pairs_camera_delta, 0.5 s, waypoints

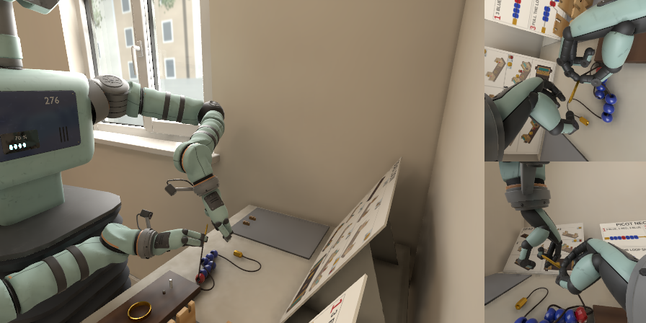R -85 189 627, 82 29 50, 57 -35 -74, 0, tips 14 31 91, 16 42 92, 6 38 53. L -49 181 665, 15 81 56, -54 -41 74, 14, tips 14 -21 91, 14 -58 91, 5 -36 62. Base. Camera 1242, 0 -96 -27

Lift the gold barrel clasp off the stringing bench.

R: position x=+0 y=+0 z=+0 thumb thumb_x=+2 thumb_y=+10 thumb_z=-6 index index_x=+2 index_y=-9 index_z=-7 middle middle_x=+0 middle_y=+0 middle_z=+0 | L: position x=+22 y=+24 z=+24 rotation rx=-5.9 ry=+26.0 rz=+16.4 thumb thumb_x=+0 thumb_y=+0 thumb_z=+0 index index_x=+0 index_y=+0 index_z=+0 middle middle_x=+0 middle_y=+0 middle_z=+0
